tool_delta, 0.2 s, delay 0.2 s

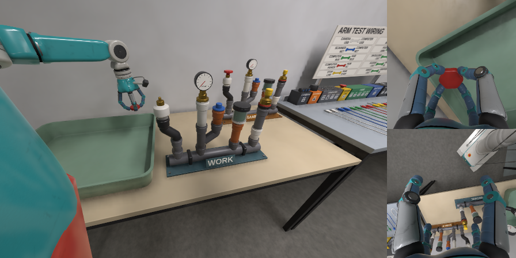R 352 -52 144, 0 100 0, -73 0 68, 126, tips 0 -73 123, 72 0 123, 0 72 123, -72 0 123. L -266 233 544, 4 100 7, 51 4 -86, 37, tips 0 24 123, 25 0 122, 0 -27 122, -25 0 123. Base. Head 43 33. Camera 406, 0 55 84, 100 0 0

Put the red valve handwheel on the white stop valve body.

R500500500t500500500i500500500m500500500r500500500 L500557418500502535485t500477487i468500481m500533481r533500480 B500500500
